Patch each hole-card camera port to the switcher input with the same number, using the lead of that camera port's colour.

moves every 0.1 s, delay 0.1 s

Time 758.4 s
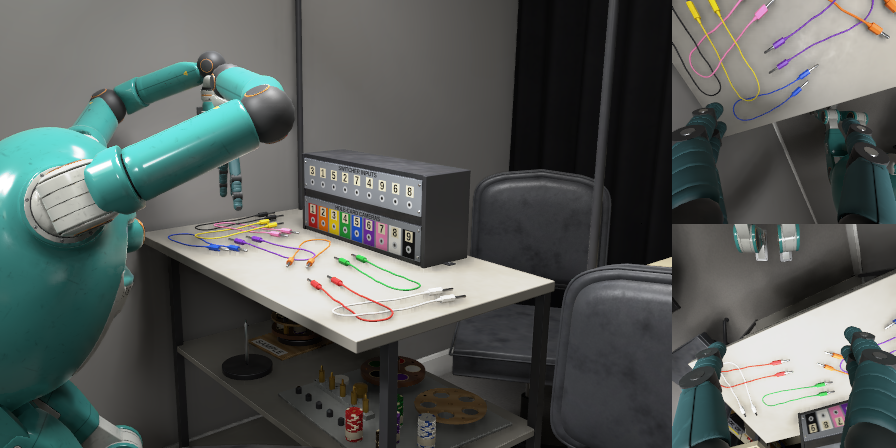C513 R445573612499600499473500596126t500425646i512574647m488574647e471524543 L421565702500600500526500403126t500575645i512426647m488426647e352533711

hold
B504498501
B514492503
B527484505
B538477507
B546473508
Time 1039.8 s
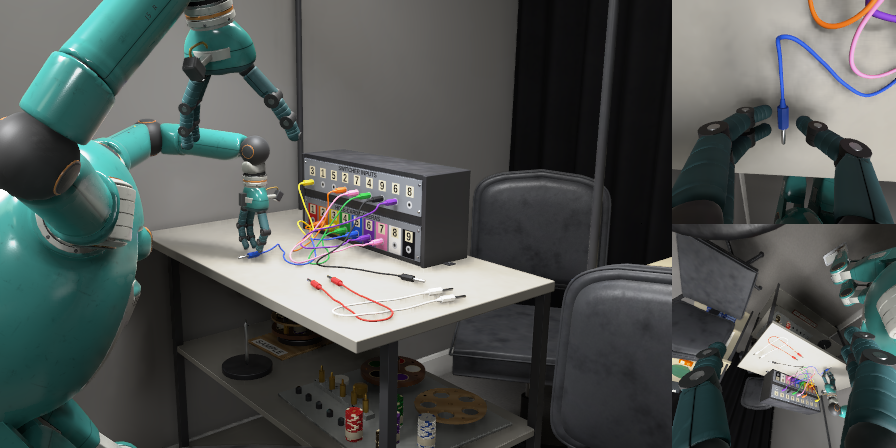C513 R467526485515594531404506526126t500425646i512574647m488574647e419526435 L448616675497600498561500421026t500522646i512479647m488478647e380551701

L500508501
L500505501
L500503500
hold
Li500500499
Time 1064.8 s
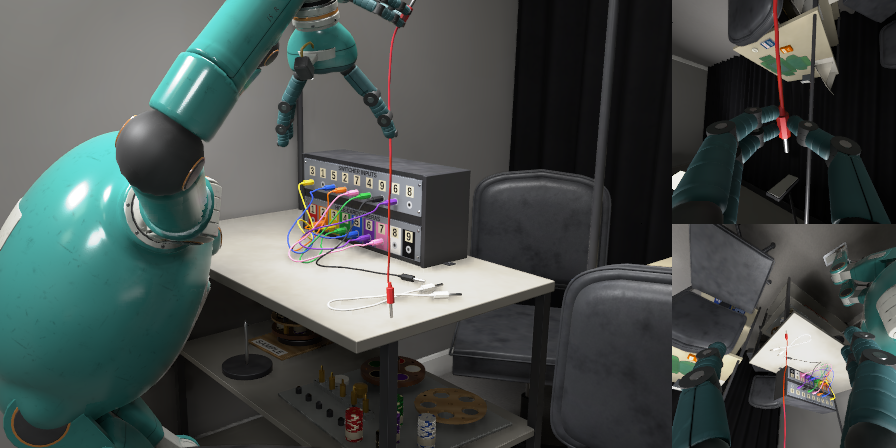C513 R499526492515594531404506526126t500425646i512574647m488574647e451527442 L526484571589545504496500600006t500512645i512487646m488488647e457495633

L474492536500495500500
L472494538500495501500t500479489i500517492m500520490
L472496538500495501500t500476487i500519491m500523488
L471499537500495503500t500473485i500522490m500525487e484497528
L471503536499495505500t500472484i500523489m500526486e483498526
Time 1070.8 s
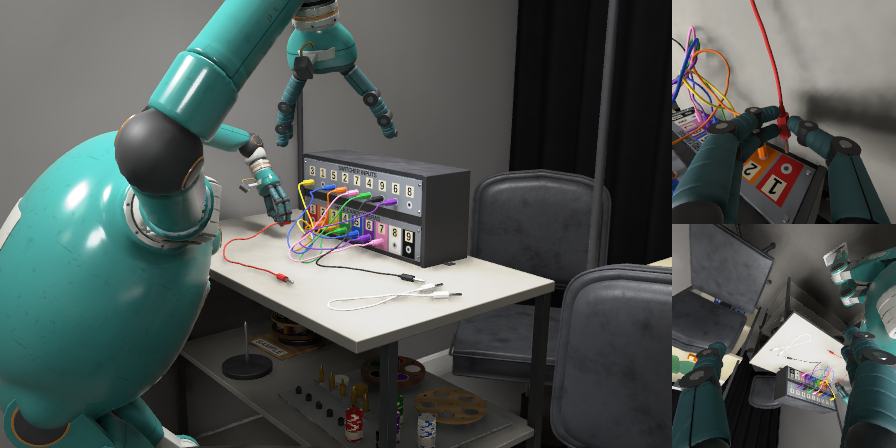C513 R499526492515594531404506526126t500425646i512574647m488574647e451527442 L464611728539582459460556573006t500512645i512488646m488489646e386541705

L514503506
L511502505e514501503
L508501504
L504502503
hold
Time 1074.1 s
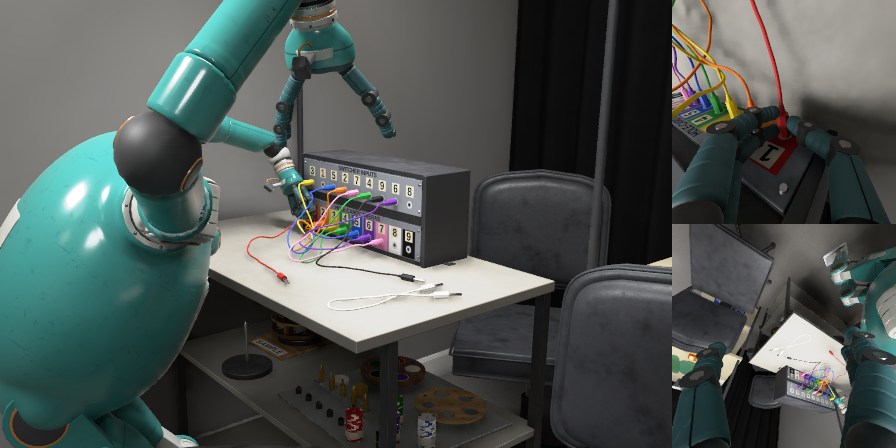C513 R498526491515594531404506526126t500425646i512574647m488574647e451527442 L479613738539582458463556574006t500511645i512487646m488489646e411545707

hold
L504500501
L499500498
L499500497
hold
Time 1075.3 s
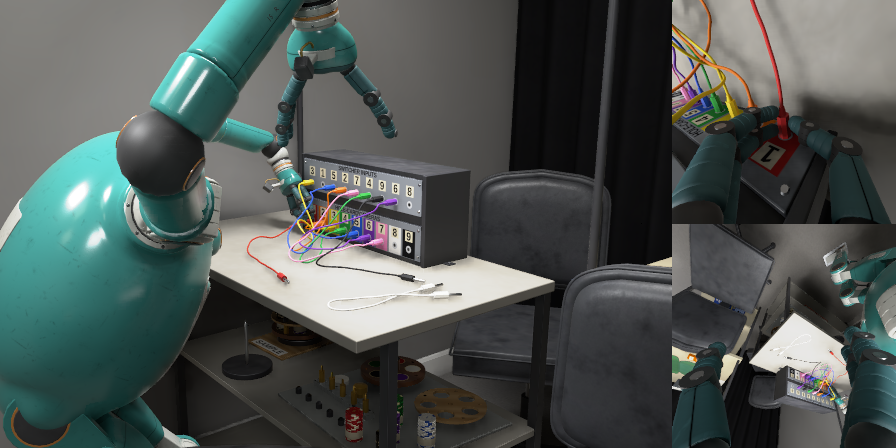C513 R499526492515594531404506526126t500425646i512574647m488574647e451527442 L479613738541582460462555574010t500514645i512486646m488487647e407544707

hold
Lt500501499i500500499
Li500501500
hold
L499499501t500504500i500497500m500495499
L498497502t500505501i500496501m500495500
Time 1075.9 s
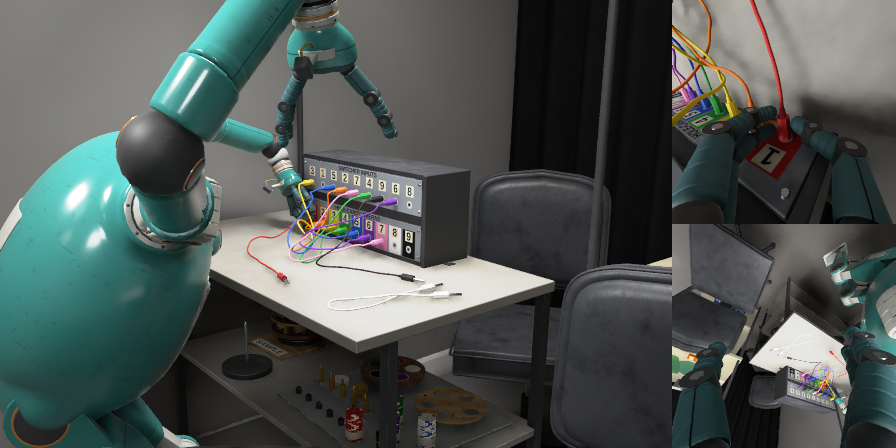C513 R499526492515594531404506526126t500425646i512574647m488574647e451527442 L479613737541582459462555574015t500516644i512484646m488484647e407544707

L496493503t500505501i500495501
L491488503
L486485502
L479485498
L473485493
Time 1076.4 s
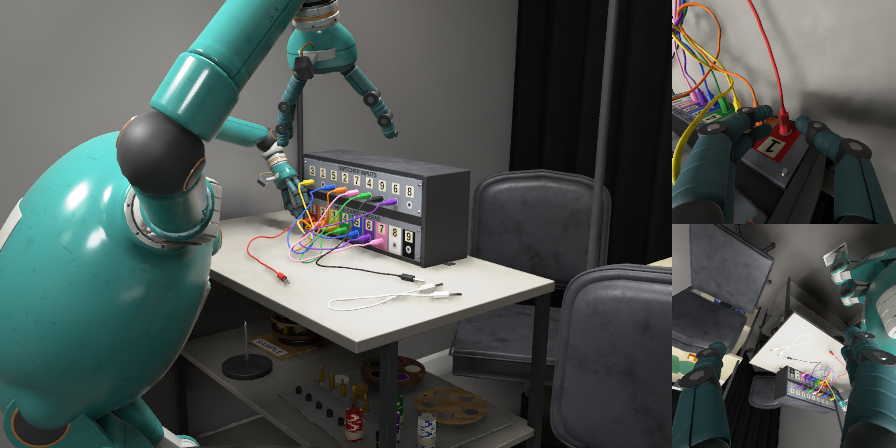C513 R499526492515594531404506526126t500425646i512574647m488574647e451527442 L474607738541582460462555574025t500522645i512479647m488479647e404542707

L469488487
L469491484
L481491490
L494488497
L500479498
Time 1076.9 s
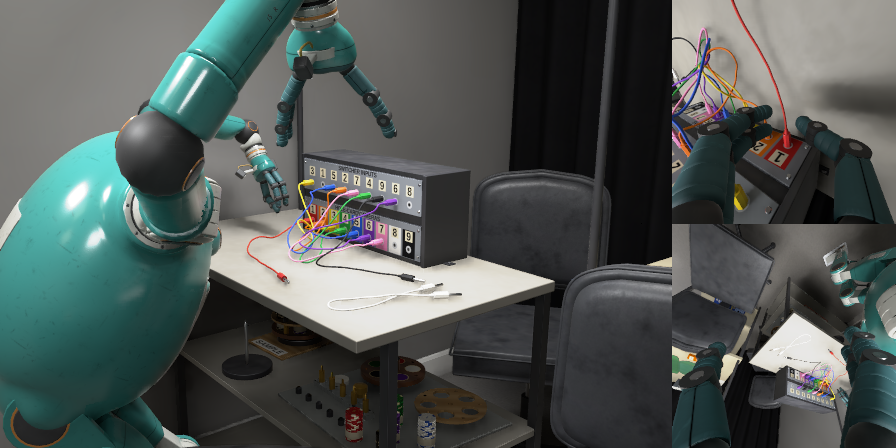C513 R498526492515594531404506526126t500425646i512574647m488574647e451527442 L460601733541582460462555575025t500522645i512479647m488479647e386538704

L501470496
L502465486500504501500
L503466474502510502500
L504474462505517503500
L505482452506523504500
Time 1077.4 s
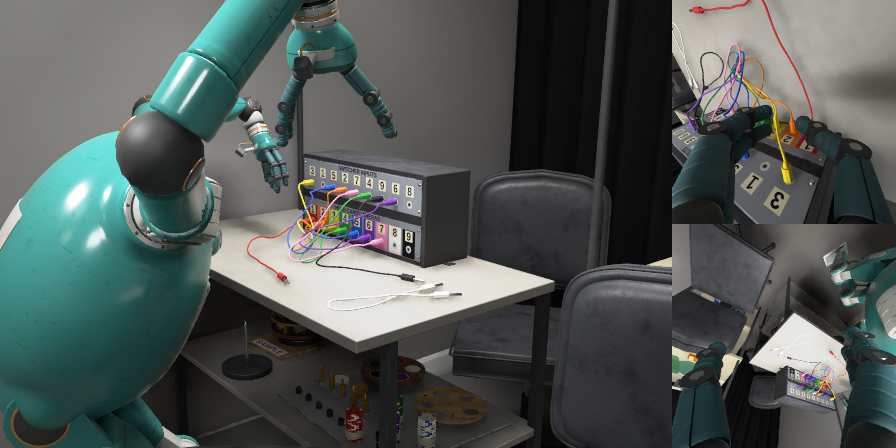C513 R498526492515594531404506526126t500425646i512574647m488574647e451527442 L461586727536583458467553578025t500522645i512479647m488479647e382536703

L506491447507526504500
L506497446508528503500
L506499446508528503500
L506500446509527502500
L505503445509527500500
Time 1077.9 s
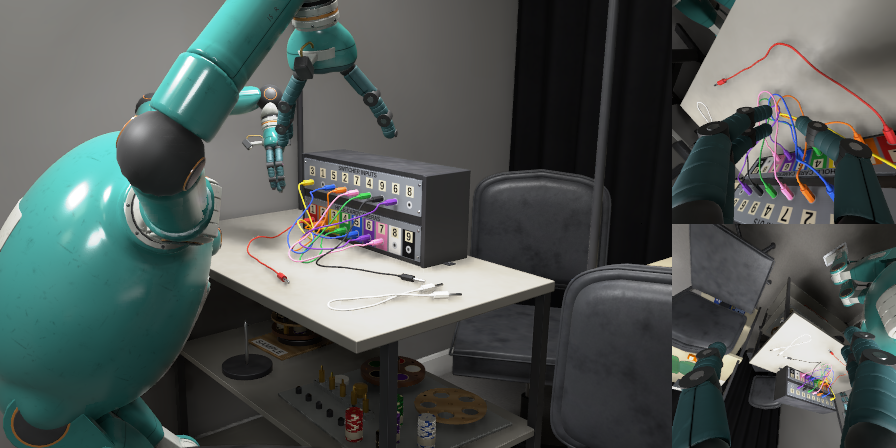C513 R499526492515594531404506526126t500425646i512574647m488574647e451527442 L463581698511591461506539592025t500522645i512479647m488479647e384535703

L505506445508528499500
L506514445508528499500
L507521445508527498500
L509525446508526497500
L511527446508527496500e546500501
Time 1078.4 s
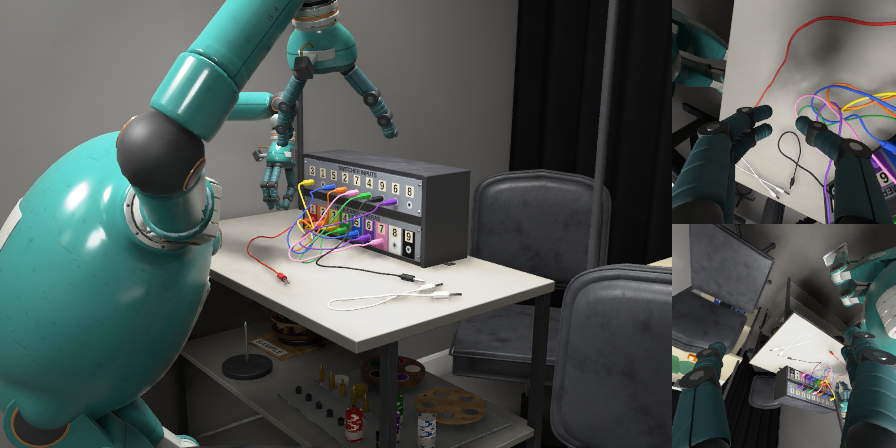C513 R499526492515594531404506526126t500425646i512574647m488574647e451527442 L465588669495597477554522581025t500522645i512479647m488479647e396535705

L511527446508527495500
L510527446507526494500
L503528449505525494500
L497527455504522494500
L495525467503516495500
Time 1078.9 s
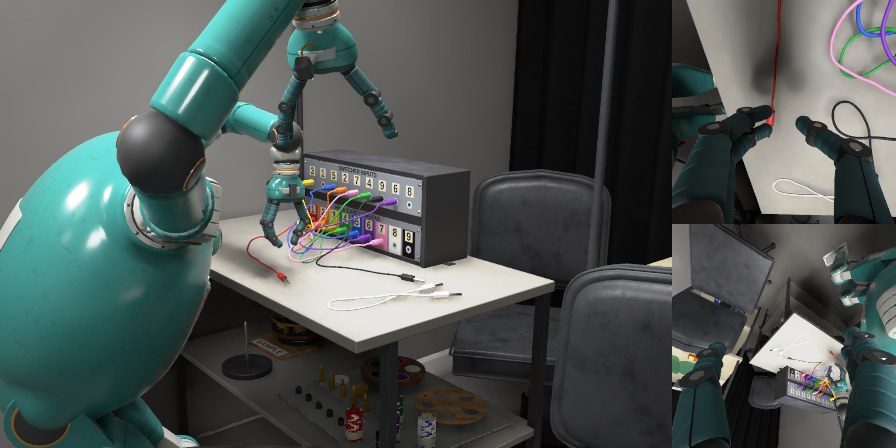C513 R499526492515594531404506526126t500425646i512574647m488574647e451527442 L469604638498600494590504543025t500522645i512479647m488479647e425537703

L496522480502510497500
L498515492
L500508498
hold
L500501501
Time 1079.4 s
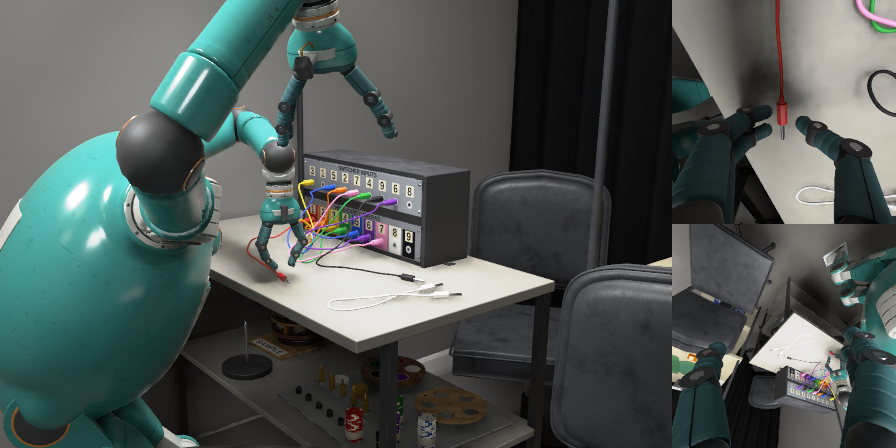C513 R499526492515594531404506526126t500425646i512574647m488574647e451527442 L468613630501600497595500532025t500522645i512479647m488479647e437542700

hold
hold
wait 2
L500502500
L499505500
L498509500500499500500
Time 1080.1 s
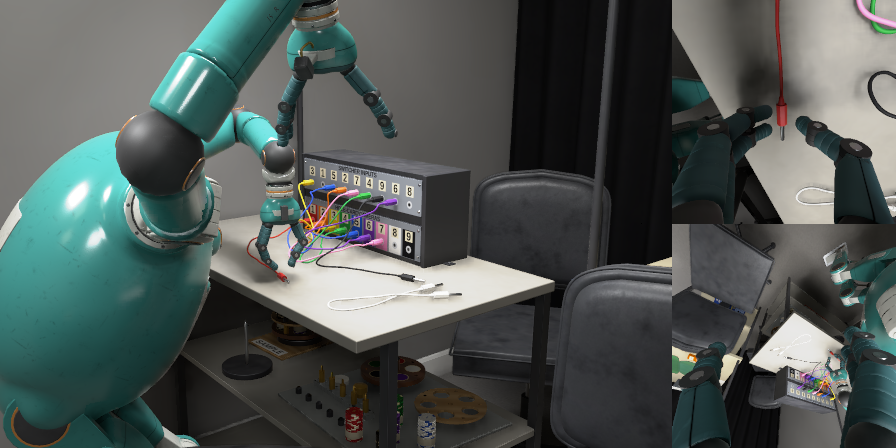C513 R499526492515594531404506526126t500425646i512574647m488574647e451527442 L468613630501600497595500532025t500522645i512479647m488479647e437542700

L498511500
L499511500e503502498
L499510500
L500507500
L500504500
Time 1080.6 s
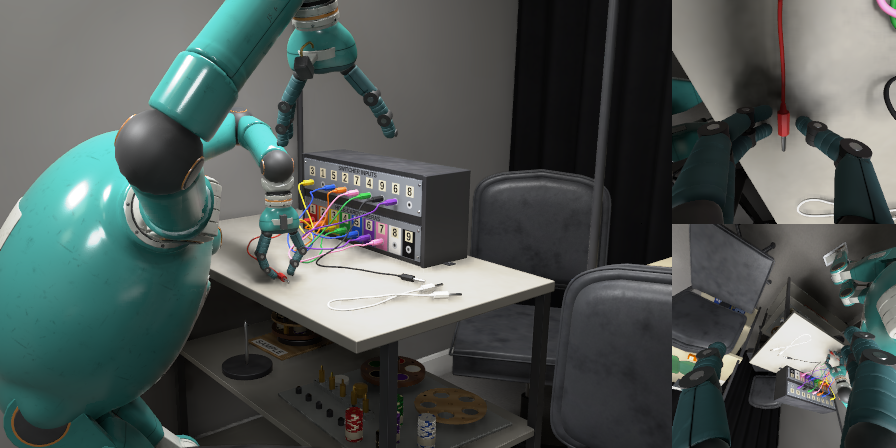C513 R499526492515594531404506527126t500425646i512574647m488574647e451526442 L467618630501600497595500533025t500522645i512479647m488479647e438544700

hold
L500501500t500497500i500504500m500504500
Lt500496500i500505500m500505500
Lt500496500m500505500
Lt500496500i500505500m500505500
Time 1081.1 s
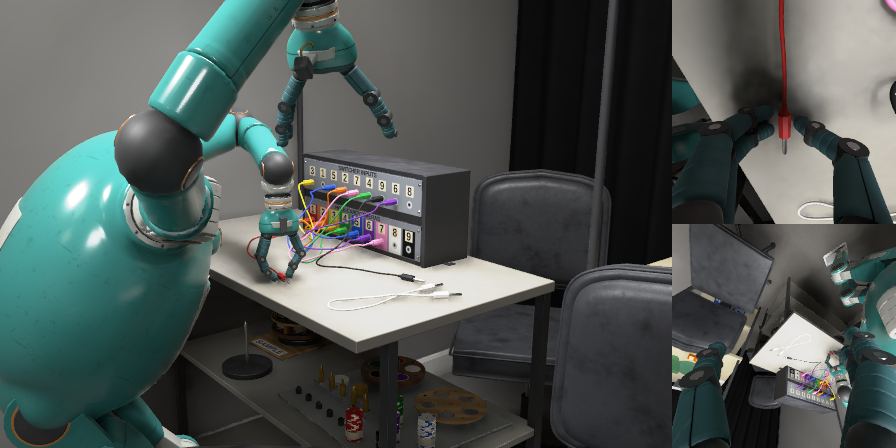C513 R498526492515594531404506526126t500425646i512574647m488574647e451527442 L467619630501600497595500533019t500519645i512482647m488483647e438545700

Lt500496500i500505500m500505500
Lt500496500i500505500m500505500
Lt500496500i500505500m500505500
Lt500501500i500505500m500500499
Lt500495498i500504499m500505498
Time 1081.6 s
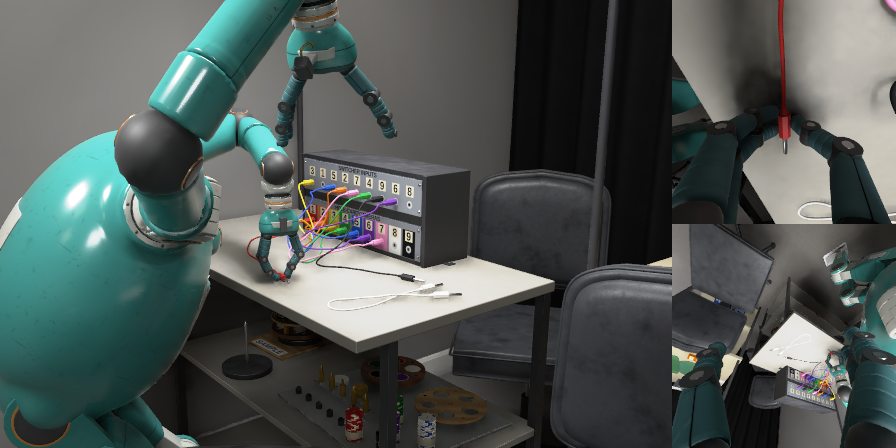C513 R498526492515594531404506526126t500425646i512574647m488574647e451527442 L467619630501600497595500533011t500515646i512486647m488487647e438545700

Lt500482492i500512495m500514494
Lt500471484i500520490m500522489
Lt500469482i500523488m500524488
L500501500t500475486i500519491m500521490
Lt500480490i500516493m500518492
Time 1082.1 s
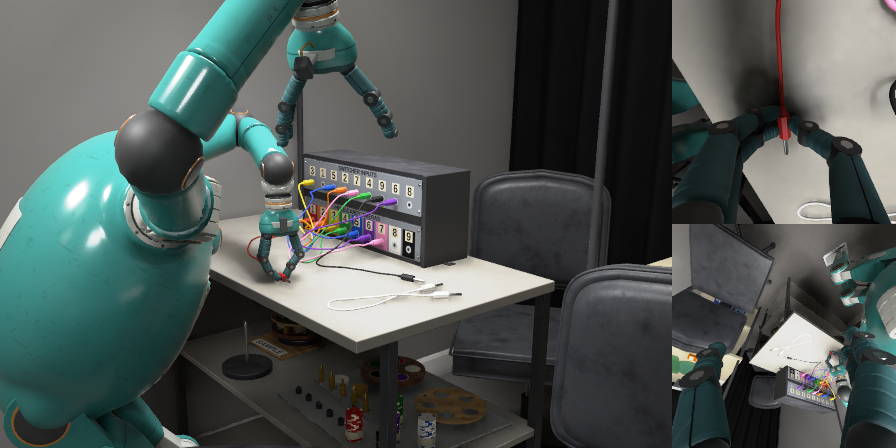C513 R499526492515594531404506526126t500425646i512574647m488574647e451527442 L467619630501600497595500533006t500512644i512488646m488489646e438545700

Lt500478488i500517492m500519491
Lt500475487i500520491m500522490
Lt500473484i500522489m500524488
L500500500t500471483i500523489m500525488
L502496502i500523488
L504489504500499500500t500474485i500521490m500523489
L506479507500493500500t500479489i500517492m500519491
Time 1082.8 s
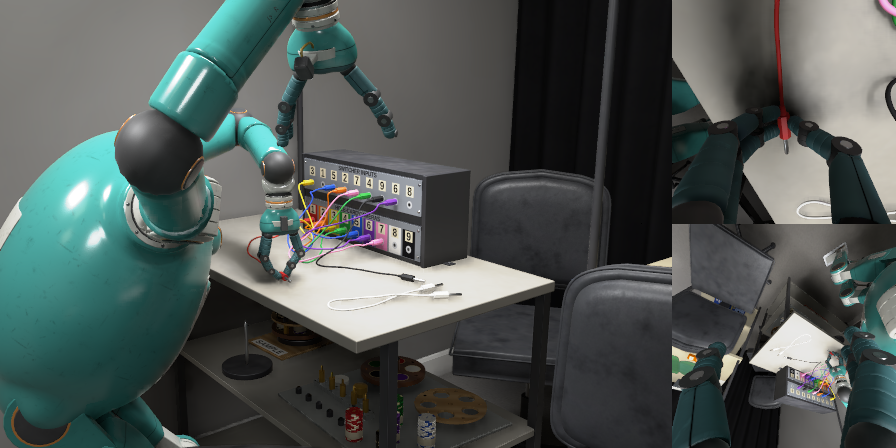C513 R499526492515594531404506526126t500425646i512574647m488574647e451527442 L467619631501600497595500533006t500512644i512488646m488489646e438545700

L507470511500486500500t500480490i500516493m500518492
L506465516500477500500
L504462520500470500500
L500462524500466500500
L495465528500466500500
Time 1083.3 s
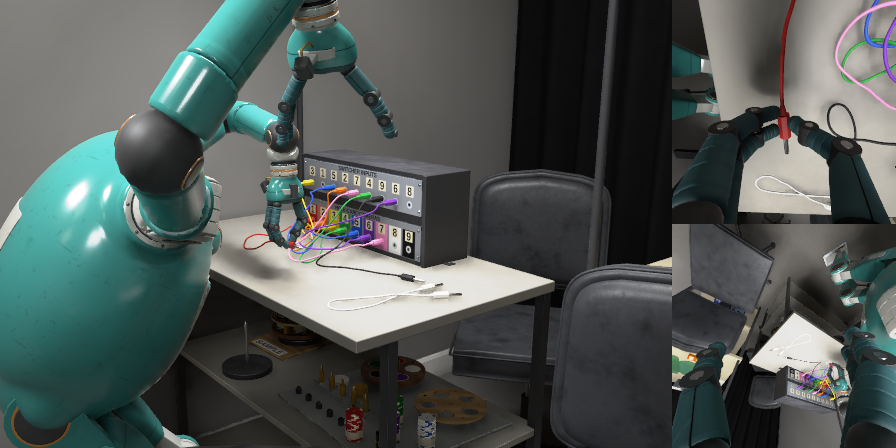C513 R499526492515594531404506526126t500425646i512574647m488574647e451527442 L470601639503600498575500567007t500512645i512488646m488489647e428537702

L491469533500466500500
L488472537500466501500
L485475540500466501500
L485479543500466500500
L485483545500466500500
